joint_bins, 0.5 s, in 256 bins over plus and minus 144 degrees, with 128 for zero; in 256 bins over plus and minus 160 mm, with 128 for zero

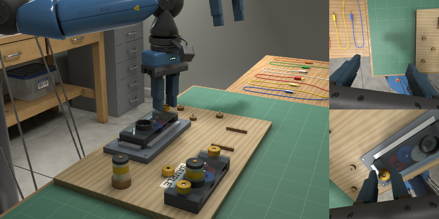R joints -9 1 99 0 -100 -125, 437 -157 77, 0 0 -100, -72 -70 0, 29. L joints -10 24 95 4 -107 155, 592 110 230, 19 -11 -98, -59 -80 -3, 94. Torso joints 831. Base. Camera 501 -938 370, -8 93 -37, 100 8 0

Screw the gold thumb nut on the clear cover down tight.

128 128 128 128 128 126 31 128 128 128 128 128 128 255 128 128 128 128
